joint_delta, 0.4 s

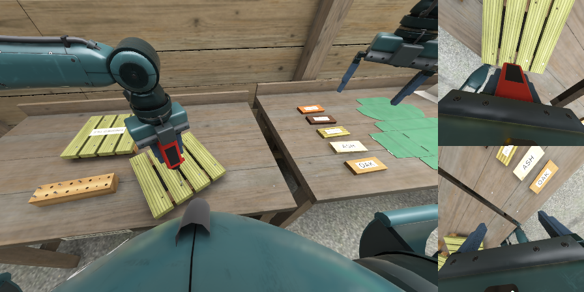R joints 121 72 -98 90 -80 111 -121, 420 -444 317, 1 1 -100, -64 -77 -1, 110. L joints 111 32 -98 118 105 -86 113, 361 85 217, 3 1 -100, 48 -88 0, 42. Torso joints 337. Base. Camera 107 -10 504, 67 -8 -73, -12 -99 0

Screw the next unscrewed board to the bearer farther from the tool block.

R500497500496500501499500 L488501491504487511499490 T499 B500500500
